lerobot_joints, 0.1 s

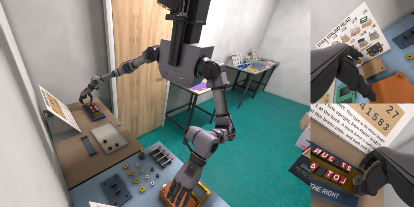R joints -7 58 65 75 -35 -18, 380 -712 61, 0 0 -100, 98 -20 0, 53, tips 14 11 124, 23 80 125, 5 79 125, -11 40 66, -27 38 59. L joints 3 30 117 25 -80 13, 486 386 198, 0 0 -100, -100 0 0, 96, tips 15 12 123, 26 -105 124, 5 -106 125, -16 -106 122, -40 -102 103. Torso joints 594. Base. Camera 838 516 795, -65 -56 -51, -69 72 8
{"right_j1.pos": -6.9, "right_j2.pos": 58.2, "right_j3.pos": 64.9, "right_j4.pos": 74.6, "right_j5.pos": -34.7, "right_j6.pos": -17.9, "right_grip.pos": 56, "right_thumb_x.pos": 13.9, "right_thumb_y.pos": 11.1, "right_thumb_z.pos": 124.2, "right_index_x.pos": 23.5, "right_index_y.pos": 79.6, "right_index_z.pos": 125.2, "right_middle_x.pos": 5.0, "right_middle_y.pos": 79.1, "right_middle_z.pos": 125.5, "right_ring_x.pos": -11.3, "right_ring_y.pos": 40.0, "right_ring_z.pos": 65.9, "right_little_x.pos": -27.1, "right_little_y.pos": 37.7, "right_little_z.pos": 59.2, "left_j1.pos": 3.3, "left_j2.pos": 30.3, "left_j3.pos": 116.7, "left_j4.pos": 25.2, "left_j5.pos": -80.0, "left_j6.pos": 13.3, "left_grip.pos": 100, "left_thumb_x.pos": 15.0, "left_thumb_y.pos": 12.0, "left_thumb_z.pos": 123.1, "left_index_x.pos": 25.9, "left_index_y.pos": -105.4, "left_index_z.pos": 124.4, "left_middle_x.pos": 5.0, "left_middle_y.pos": -106.2, "left_middle_z.pos": 125.3, "left_ring_x.pos": -16.1, "left_ring_y.pos": -106.3, "left_ring_z.pos": 121.7, "left_little_x.pos": -39.7, "left_little_y.pos": -102.0, "left_little_z.pos": 103.2, "t1.pos": 594.2, "forward.pos": 0.0, "left.pos": 0.0, "turn_left.pos": 0.0}

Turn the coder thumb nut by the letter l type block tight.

{"right_j1.pos": -6.2, "right_j2.pos": 57.1, "right_j3.pos": 66.2, "right_j4.pos": 71.2, "right_j5.pos": -35.3, "right_j6.pos": -15.1, "right_grip.pos": 41, "right_thumb_x.pos": 15.6, "right_thumb_y.pos": 15.6, "right_thumb_z.pos": 124.1, "right_index_x.pos": 23.6, "right_index_y.pos": 79.4, "right_index_z.pos": 125.6, "right_middle_x.pos": 5.0, "right_middle_y.pos": 79.2, "right_middle_z.pos": 125.4, "right_ring_x.pos": -11.3, "right_ring_y.pos": 40.0, "right_ring_z.pos": 66.0, "right_little_x.pos": -27.4, "right_little_y.pos": 37.7, "right_little_z.pos": 58.8, "left_j1.pos": 3.5, "left_j2.pos": 30.2, "left_j3.pos": 116.6, "left_j4.pos": 25.1, "left_j5.pos": -80.1, "left_j6.pos": 13.2, "left_grip.pos": 100, "left_thumb_x.pos": 15.0, "left_thumb_y.pos": 11.9, "left_thumb_z.pos": 123.1, "left_index_x.pos": 25.9, "left_index_y.pos": -105.4, "left_index_z.pos": 124.4, "left_middle_x.pos": 5.0, "left_middle_y.pos": -106.2, "left_middle_z.pos": 125.3, "left_ring_x.pos": -16.1, "left_ring_y.pos": -106.3, "left_ring_z.pos": 121.7, "left_little_x.pos": -39.7, "left_little_y.pos": -102.0, "left_little_z.pos": 103.2, "t1.pos": 594.2, "forward.pos": 0.1, "left.pos": -0.2, "turn_left.pos": 0.0}
